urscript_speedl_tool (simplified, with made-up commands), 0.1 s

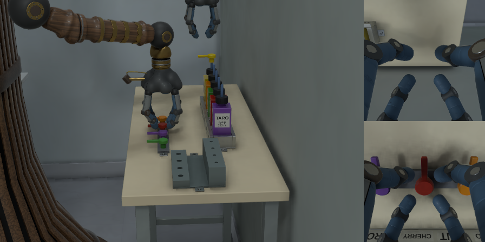R -72 612 1708, -1 100 0, 68 1 73, 46, tips 0 -33 179, 33 0 179, 0 33 178, -33 0 178. L 72 409 2151, -1 100 0, -73 0 68, 50, tips 0 35 178, 35 0 178, 0 -35 178, -35 1 178. Base. Camera 656, 0 34 94, 100 1 0

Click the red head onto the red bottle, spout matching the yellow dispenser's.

right: speedl(in_tool([0.000, -0.002, 0.012, 0.00, 0.00, 0.00]), a=5)
right: rq_move(194)
right: set_thumb([0.000, 0.000, 0.000])
right: set_index([0.000, 0.000, 0.000])
right: set_middle([0.000, 0.000, 0.000])
right: set_ring([0.000, 0.000, 0.000])
left: speedl(in_tool([0.000, 0.000, 0.000, 0.00, 0.00, 0.00]), a=5)
left: rq_move(190)
left: set_thumb([0.000, 0.000, 0.000])
left: set_index([0.000, 0.000, 0.000])
left: set_middle([0.000, 0.000, 0.000])
left: set_ring([0.000, 0.000, 0.000])
set_base([0.000, 0.000, 0.00])
